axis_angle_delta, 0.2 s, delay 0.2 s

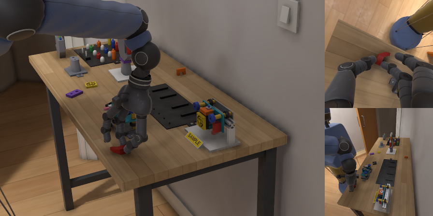R 590 -337 31, -30 1 -95, -53 83 17, 30, tips 0 -19 177, 15 52 178, -15 15 179. Base. Camera 449 -1667 759, 17 89 -42, 98 -21 -5

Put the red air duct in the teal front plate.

position: 0.5 3.7 3.1; rotation: 0.99 0.05 0.10 2.5; gripper: 1.4; thumb: 0.0 0.4 -0.1; index: 0.0 0.1 0.0; middle: 0.0 -0.3 -0.1
base: 0.0 0.0 0.0
